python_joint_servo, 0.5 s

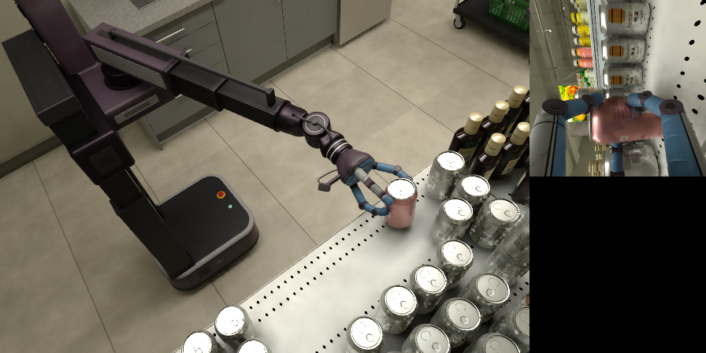R joints 70 143 165 -76 -21 -74, 311 -946 1337, 0 -100 -9, 49 8 -87, 62, tips 0 -32 145, 23 11 144, -51 29 146. Torso joints 880. Camera -87 -1208 2094, 24 53 -81, 81 -57 -13
arm.servo_j([1.213, 0.143, 0.165, -1.320, -0.371, -1.288])
arm.gripper.move(0.062)
arm.move_thumb(0.000, -0.032, 0.145)
arm.move_index(0.023, 0.011, 0.144)
arm.move_middle(-0.051, 0.029, 0.146)
torso.move(0.880)

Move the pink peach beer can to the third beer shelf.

arm.servo_j([1.213, 0.143, 0.164, -1.409, -0.364, -1.198])
arm.gripper.move(0.047)
arm.move_thumb(-0.001, -0.023, 0.141)
arm.move_index(0.006, 0.013, 0.138)
arm.move_middle(-0.022, 0.008, 0.141)
